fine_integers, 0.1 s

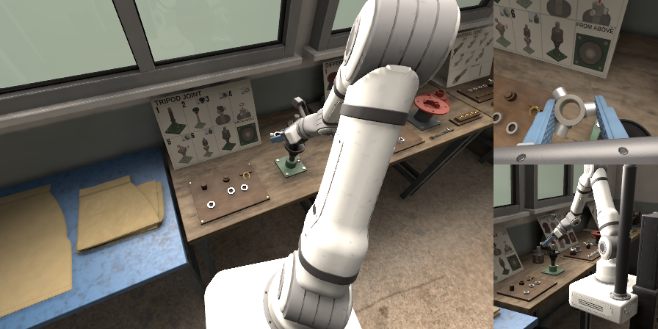R 577 -95 1016, 57 44 -69, 60 -80 -2, 45. Camera 0 135 1575, 63 -12 -76, -19 -98 0
57681,-9514,101646,-25404,-8297,-10747,4524

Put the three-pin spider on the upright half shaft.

58173,-14846,103144,-25731,-9047,-10290,3547
